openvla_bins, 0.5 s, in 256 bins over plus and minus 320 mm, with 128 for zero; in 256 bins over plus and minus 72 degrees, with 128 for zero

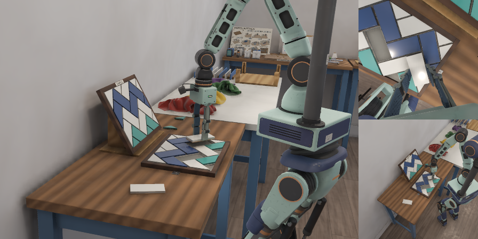R 81 49 1576, -4 96 29, -50 -27 82, 47. Base. Camera 554, 4 -96 -29

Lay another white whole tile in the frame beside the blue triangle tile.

128 130 128 128 128 128 77 128 128 128
